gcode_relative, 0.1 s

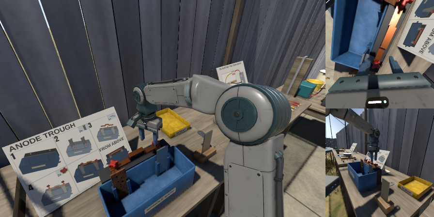R 493 248 192, 0 0 -100, 40 92 0, 54. Base. Camera 13 156 657, 84 6 -53, 7 -100 0

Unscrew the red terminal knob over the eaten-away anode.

G91 G1 X-6.0 Y7.4 Z0.1 A0.3 B0.1 C-11.6 S53.8
